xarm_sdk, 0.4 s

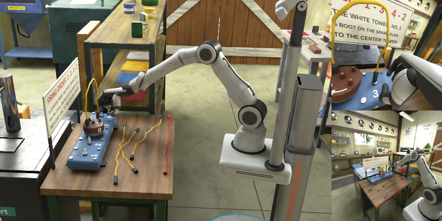R 847 -81 113, 31 30 -90, 90 -39 18, 16, tips 25 40 154, 25 93 157, 9 62 105, -14 57 94, -30 56 84. Base. Camera 121 1640 1007, 20 -88 -43, -97 -23 2
arm.set_servo_cartesian([846.7, -81.1, 112.6, 168.8, -23.3, 71.2])
arm.set_gripper_position(101)
arm.move_thumb(24.7, 40.0, 154.4)
arm.move_index(24.7, 93.3, 156.5)
arm.move_middle(8.7, 61.7, 105.3)
arm.move_ring(-14.0, 57.2, 94.0)
arm.move_little(-30.2, 55.5, 84.3)
base.move(0.0, 0.0, 0.0)

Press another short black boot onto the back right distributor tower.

arm.set_servo_cartesian([808.9, -117.1, 109.7, 165.5, -7.4, 72.5])
arm.set_gripper_position(103)
arm.move_thumb(24.8, 39.6, 154.3)
arm.move_index(25.2, 93.7, 156.5)
arm.move_middle(8.6, 61.8, 105.5)
arm.move_ring(-14.0, 57.2, 94.2)
arm.move_little(-30.1, 55.9, 83.9)
base.move(0.1, 0.0, 0.0)
